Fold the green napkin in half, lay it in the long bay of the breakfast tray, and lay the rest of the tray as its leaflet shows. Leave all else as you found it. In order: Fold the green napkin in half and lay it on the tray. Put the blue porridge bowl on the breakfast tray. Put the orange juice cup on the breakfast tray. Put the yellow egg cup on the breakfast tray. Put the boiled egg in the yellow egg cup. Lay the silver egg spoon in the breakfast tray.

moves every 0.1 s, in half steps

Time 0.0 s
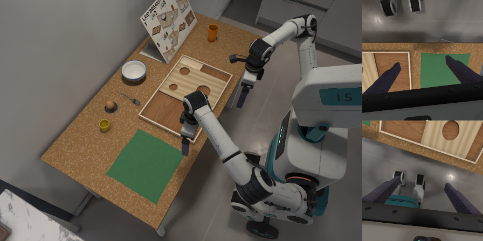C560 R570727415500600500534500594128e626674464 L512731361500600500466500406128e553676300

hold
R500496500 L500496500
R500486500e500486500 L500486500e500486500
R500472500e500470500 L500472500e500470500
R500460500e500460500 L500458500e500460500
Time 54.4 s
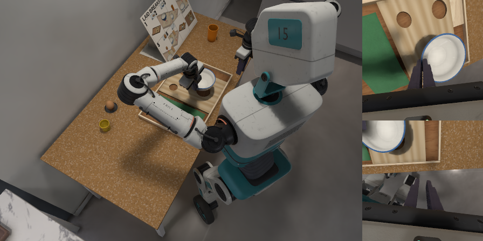C560 R575741460500600500564500577019e648666475 L521756444518595524559470575004e461666376

L518522494
L505512497
hold
hold
hold
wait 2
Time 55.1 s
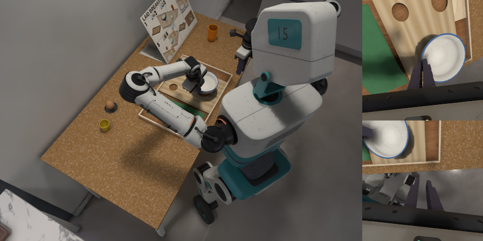C560 R575741460500600500564500577019e649666475 L524759443519595524559470575004e462667378

L500504502
L500508502
L500510500
L500510500
L500510500
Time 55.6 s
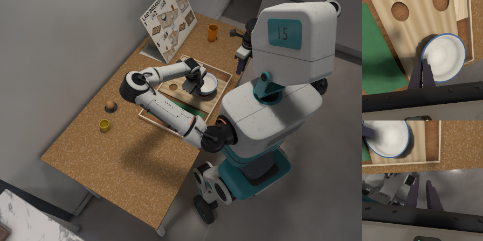C560 R575741460500600500564500577019e649666475 L524762443519595524559470575004e462668379

L500510500
L500510500
L500510500
L500508500
L502508500
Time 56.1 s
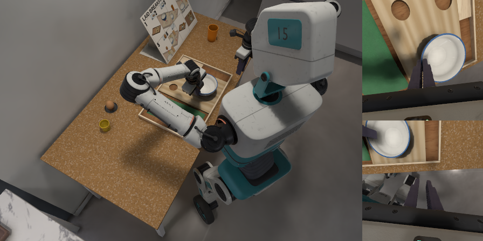C560 R575741460500600500564500577019e649666475 L523765443519595524559470575004e462669380

L502510500
L500510500
L500510500
L500508500
L500504500
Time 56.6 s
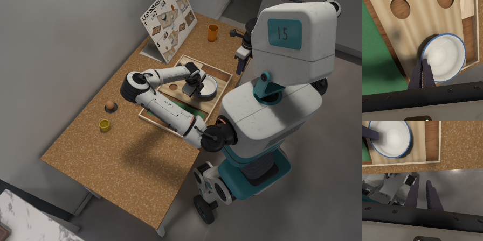C560 R575741460500600500564500577019e649666475 L524767443519595524559470575004e462671381

hold
hold
L500502500500500500522
hold
hold
L500502500
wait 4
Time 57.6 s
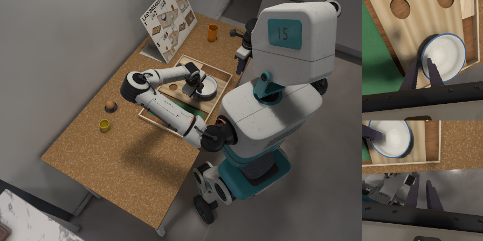C560 R575741460500600500564500577019e649666475 L524768443519595524559470575026e462671381

R498494510500502500500 L499488498
R495488521502502500540 L495474495
R489486545505506505540e505494495 L489452487500504502500
R483488570508510508540 L484432480498514501500
R480492592510514511540 L476426471495532505500
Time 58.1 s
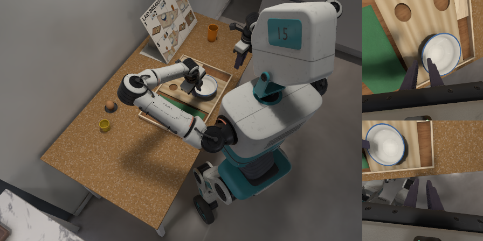C560 R572739470496600503567500574032e650666474 L521758441519596523562471572026e460667374

R475498603512516511540 L466432463492550508500
R474498607516518512535e497506503 L453442456491560510500
R474500607516518512500e495504503 L444452449491562512500
R474500607516518512500e490506506 L439462446493562513500
R475502609518518513500 L435470447495562513500
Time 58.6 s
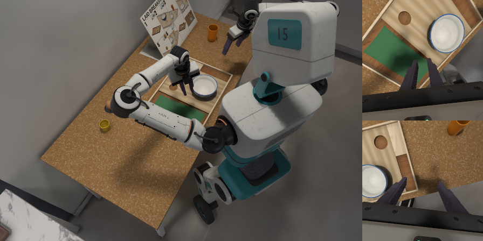C560 R565738498487598516579500562088e648669476 L509743428517598507593482532026e456667362

R475502609518516511500 L431478446497562514500
R474504607518516511500 L429486444497562514500e488510450
R474506607518518511500 L427490443499562514500e489512444
R476508607518518511500 L427494447501562515500e490520442
R476510607518518509500 L430502450502558515500
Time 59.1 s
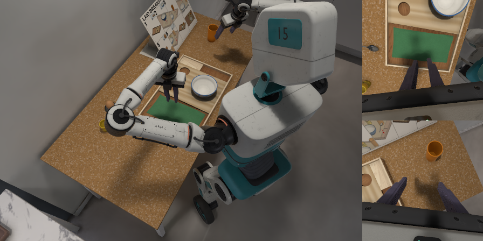C560 R559740528482593533588500548088e641672479 L490739413506600499597494475026e452672346

R476512605518518509500 L437508454503550513500
R477516595517514508500 L456512469500534508500
R480520580515512506500 L475514484499516504500
R487522554 L489510493
R491518529505502503500
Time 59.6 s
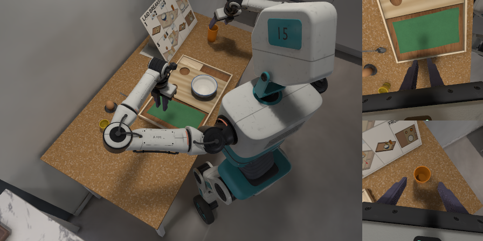C560 R554745551482587545593499537088e629678481 L480741406500600500587500450026e451678336

R493510511
hold
hold
hold
R497510503e492498500
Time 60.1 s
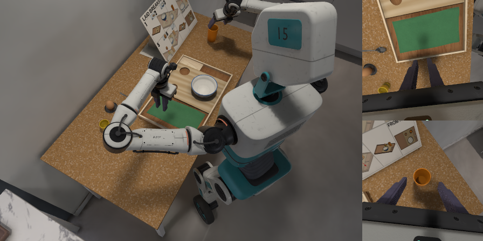C560 R553746552481586547593500537088e629679481 L480741406500600500587500450026e451678336

R493522511
R489542520 L500502500
R487558528
R487558530
R488550526500500498500
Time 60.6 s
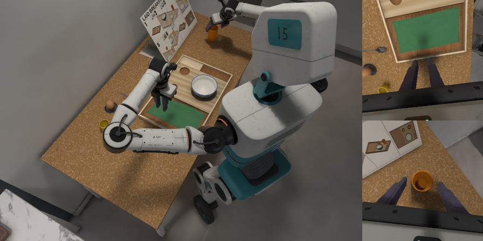C560 R550757558481587546593500537088e622686482 L480741406499600500587500450026e451678336

R493536519
R495524513
R498510508
R500504502
hold
R500500500500500500460
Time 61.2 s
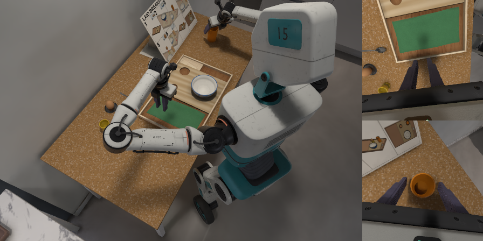C560 R549763561482587547593499537088e617690482 L480741406500600500587500450026e451678336

R500500500500500500460
R500500500500500500460
hold
R500500500500500500479
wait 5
R500488500
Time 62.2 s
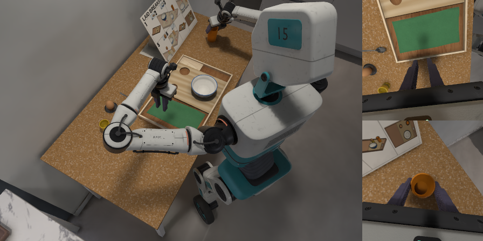C560 R549763561482587547593499537061e617690482 L480741406500600500587500450026e451678336

R500472498
R495452488
R485442476
R469442451
R454450429
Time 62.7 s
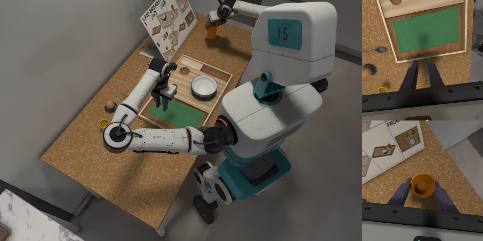C560 R545751555482587547593499537061e619683481 L480741406500600500587500450026e451678336

R447464415
R444474410
R444482410e477466486
R442488410
R442494408
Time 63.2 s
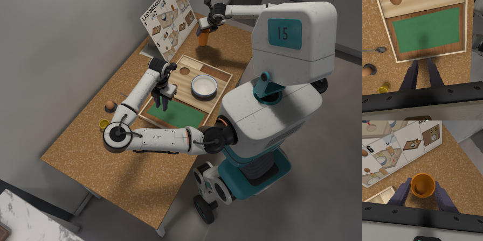C560 R530744531482586547593499537061e614674478 L480741406500600500587500450026e451678336

R442496408
R442500408
R442502408
R442508410
R443514412
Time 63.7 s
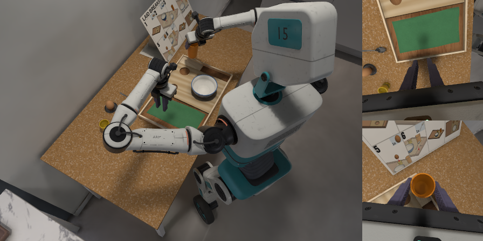C560 R515745506482587547593499537061e600671473 L480741406499600500587500450026e451678336

R450524420
R460528435500500502500
R477528461e470508487
R489526485e485504492
R497516497e494504499
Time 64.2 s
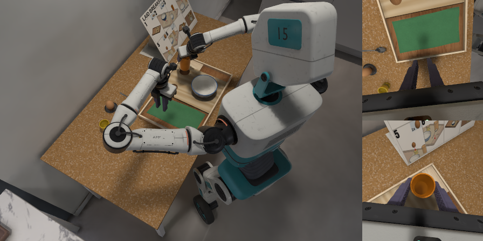C560 R506752491482586547593500537061e590672468 L480741406500600500587500450026e451678336

hold
hold
hold
hold
R502504499
R503508497
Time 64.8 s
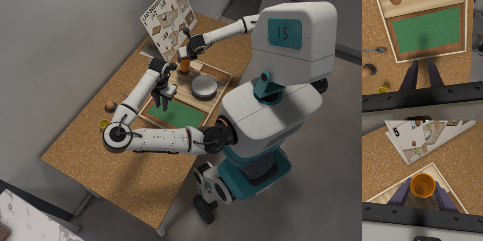C560 R506753491482587547593500537061e590673468 L480741406500600500587500450026e451678336

R501510496
R500510498
R500512500
R500512500
R500510500
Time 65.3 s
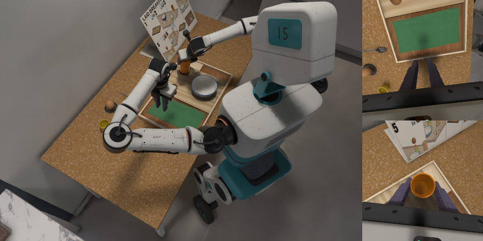C560 R506756491482587547593500537061e590674468 L480741406500600500587500450026e451678336

R500510500
R500512500
R500512500
R500510500
R500510500
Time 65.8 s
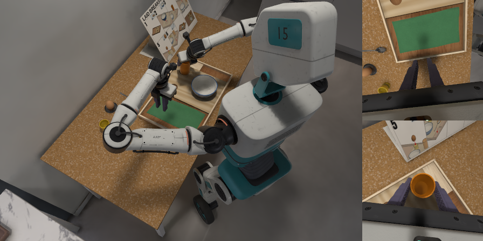C560 R506759491482587547593500537061e589676468 L480741406500600500587500450026e451678336

R500512500
R500510500
R500506500
hold
hold
R500502500500500500519
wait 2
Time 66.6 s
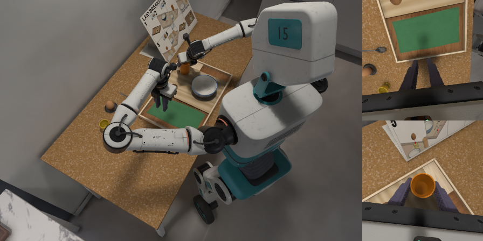C560 R506761491482586547593500537061e589677468 L480741406500600500587500450026e451678336

hold
hold
hold
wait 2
R501490494 L494492501
R505476487 L482486498500500500540
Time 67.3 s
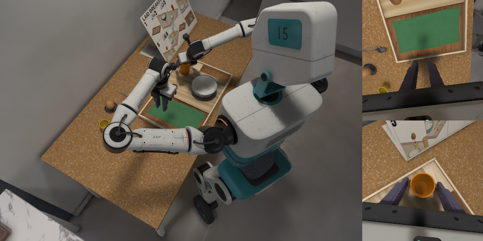C560 R507760490482587547593500537080e589676468 L479741406499600500587500450026e451678336

R512454476498500500500 L460486496500496500540
R521440466496500499500 L437490495500490500540
R543438459491500496500 L418494492500488500540
R566444457483500492500 L405498491500486500521
R587454457478500490500 L401502490500484500500
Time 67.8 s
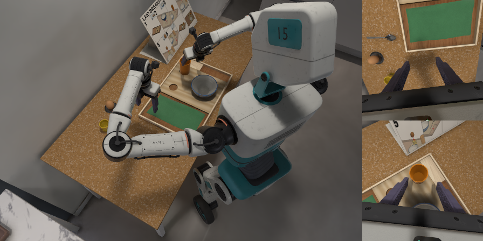C560 R516746481484590541593500537080e598666470 L461738404501600500591500458074e451682330

R598466460476500490500 L400504490500484502500e502508484
R602476461476502490500 L399506492500484502500e502500492
R604484462476502490500 L399506494500484502500
R606488462476500490500e587496513 L401510492500486502500
R608492463476500490500e588500509 L401516492501486502500
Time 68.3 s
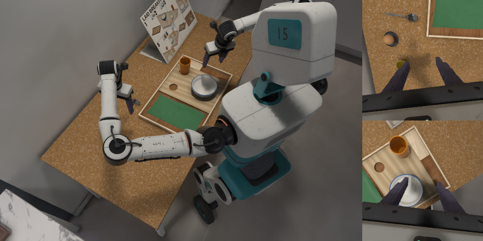C560 R544739471491597521593501537080e622662475 L434740401501600500596499472074e451683329

R610496461476500488500e587506505 L401522492501484502500
R606500462478500488500 L405528493500484502500
R597504466480500491500 L421536495499486504500
R585508471482502491500 L439540495499490504500
R561514480487500493500 L466536498501494502500
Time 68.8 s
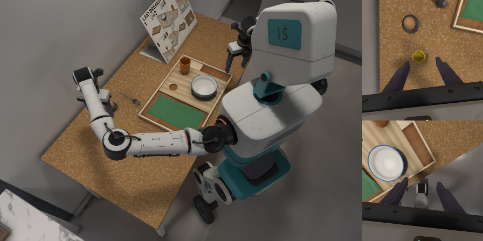C560 R570739462499600503593500537080e645666476 L412749398501600500599499484074e450684334

R531516489493500496500 L485528501
R514510495 L494514501
L498504501500500502500
hold
hold
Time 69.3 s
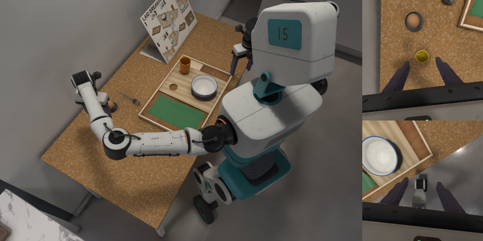C560 R575741460500600500593500537080e648668476 L410752398500600500599500486074e450685335

L500510500
L500526500
L498548500
L498566500
L498566500
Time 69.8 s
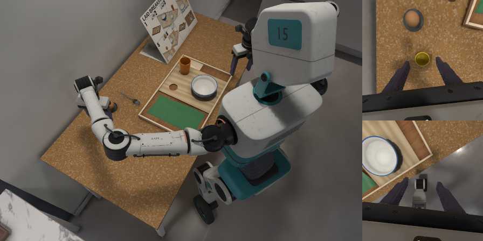C560 R575741460500600500593500537080e648668476 L409762398500600500599500486074e449688335

L500558500
L500542500
L500528500e499500506
L500514502
hold
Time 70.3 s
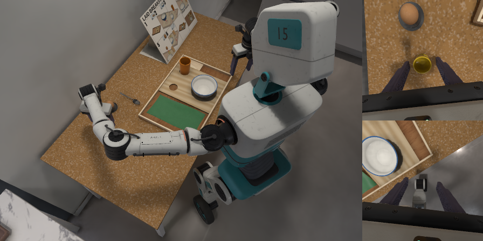C560 R575741460500600500593500537080e648668476 L409772398500600500599500486074e449690336

R500502500
L500500498500500500460
hold
hold
hold
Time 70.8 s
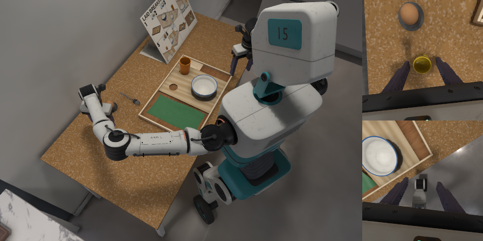C560 R575741460500600500593500537080e648668476 L409772398500600500599500486071e449690336

hold
hold
hold
hold
L500488500
L501474502
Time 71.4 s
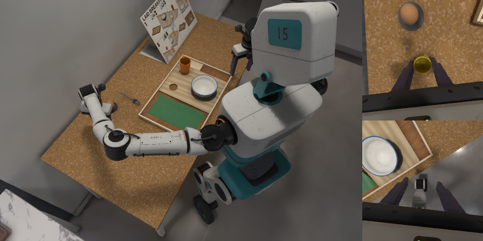C560 R575741460500600500593500537080e648668476 L409771398500600500599500486048e449690336

L510458509500498500500
L522448518
L545450534500494500500
L568458550500492500500
L580468559500490500500
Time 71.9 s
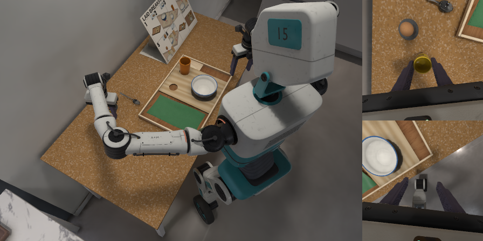C560 R575741460500600500593500537080e648668476 L419759406499600500599501490048e449686337

L584476562500490500500e500480535
L584484562500490498500e502476542
L586488562500490498500
L586490562500490498500
L586492562500490498500
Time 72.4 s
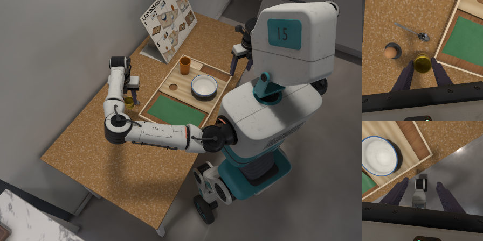C560 R575741460500600500593500537080e648668476 L442755423500600500600500500048e450681348

L585496564500490500500
L585498564500490500500e515480565
L585500564502490499500e519478566
L586500562502490499500e522484569
L586504562500490500500
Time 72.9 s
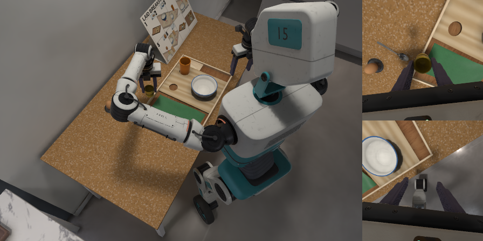C560 R575741460500600500593500537080e648668476 L465754440500600500600500509048e454676367

L586508562500488500500
L585510564502488499500
L582514561502490499500
L571520554500492500500
L557528543500494500500
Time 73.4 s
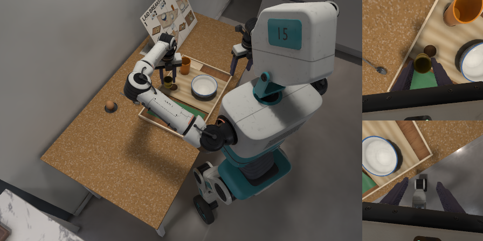C560 R575741460500600500593500537080e648668476 L487758457500600499598501519048e464676387

L535526525
L514522510
L501514502
hold
L500500500
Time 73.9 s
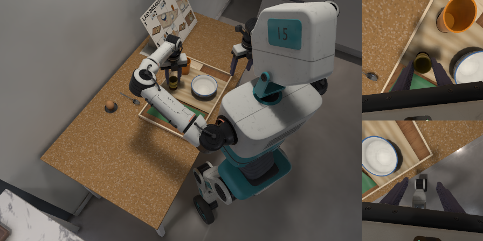C560 R575741461500600500593500537080e648668476 L492763460500600500598500521048e466679392

hold
hold
L500504500
L500508500
L500510498
L500510500
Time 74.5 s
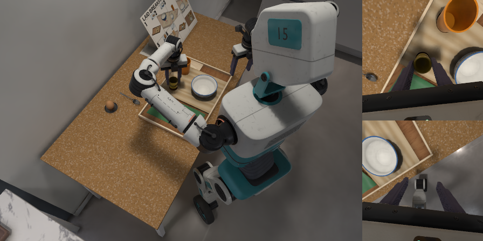C560 R575741460500600500593500537080e648668476 L492764460500600500598500520048e466679392

L500510500
L500510500
L500510500
L500510500
L500510500e502496500
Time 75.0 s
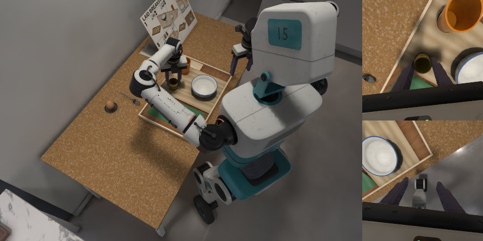C560 R575741460500600500593500537080e648668476 L492767460500600500598500520048e466681393

L500510500
L500510500
L500510500
L500506500
hold
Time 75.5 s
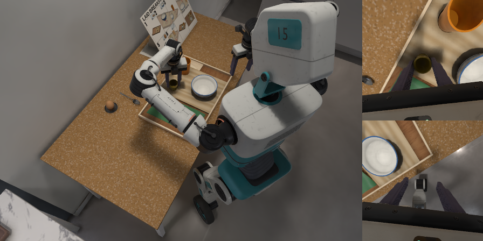C560 R575741460500600500593500537080e648668476 L492770460500600500598500520048e467681393

hold
L500500500500500500518
hold
hold
hold
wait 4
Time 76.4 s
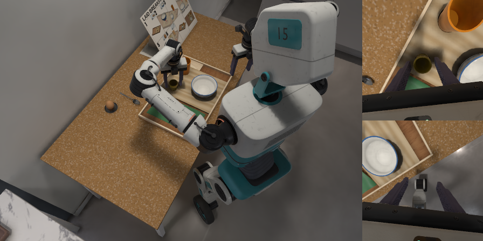C560 R575741460500600500593500537080e648668476 L492770460500600500598500520066e466681393

L500490500
L500476500
L496458499
L489448495500498500503
L468448488500496500500
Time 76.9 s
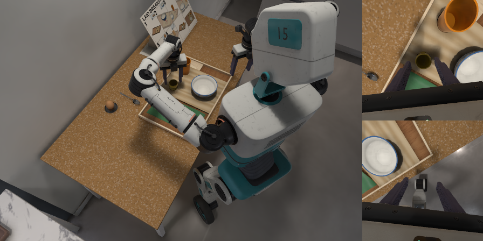C560 R575741461500600500593500537080e648668476 L491762460500600500598500521066e466677391

L442454477500492500500
L421464468500490500500
L410472465500488500500
L406480465500488500500
L404484464500488500500
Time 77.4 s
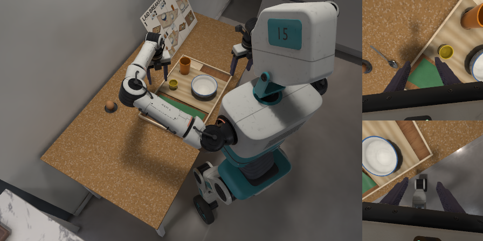C560 R575741460500600500593500537080e648668476 L470752452500600501595500530069e458675378

L404488462498488500500e480500454
L404492464498488500500e485500461
L404494464500488502500
L404496462500488502500
L404496462500488502500
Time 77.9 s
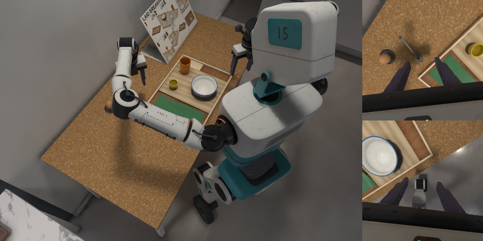C560 R575741461500600500593500537080e648668476 L446750442500600500592500540069e454677367

L404498464500488500500
L402500464500488500500
L404502464500488502500
L415506469500490502500
L428510474500492502500
